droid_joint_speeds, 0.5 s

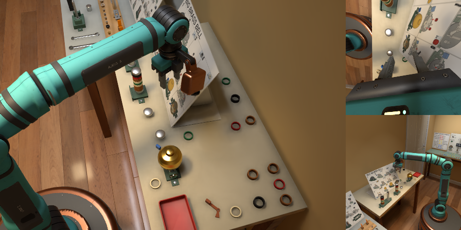R joints -3 -1 90 1 90 85, 649 38 198, 0 1 -100, 99 14 0, 50. Camera 266 -535 959, 33 48 -81, 82 -57 0

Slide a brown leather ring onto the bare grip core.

[0.38, 0.07, -0.05, 0.00, -0.03, -0.37, 0.55]
